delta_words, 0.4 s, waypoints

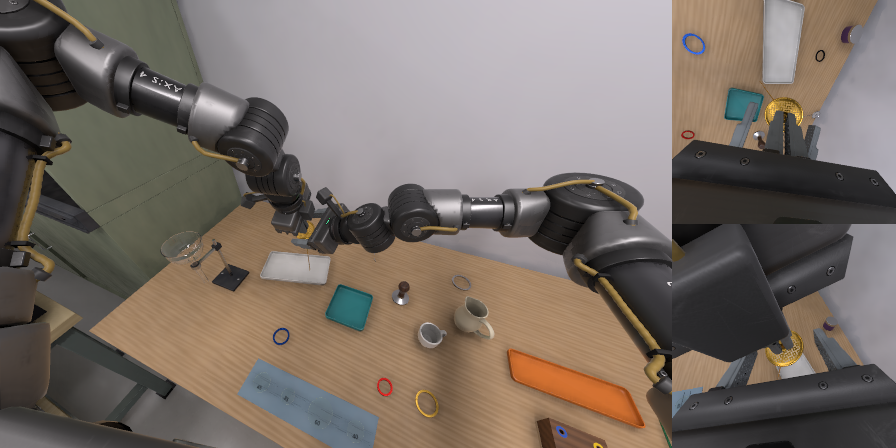R -78 389 426, -70 48 53, 43 -30 85, 80. L -84 384 424, 10 92 37, 23 -38 89, 4. Head 9 41. Camera 711, 0 66 75, 100 0 0

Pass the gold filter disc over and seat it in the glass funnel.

R right 40 up 27 near 30 L left 14 up 9 tipaway 0 close 4
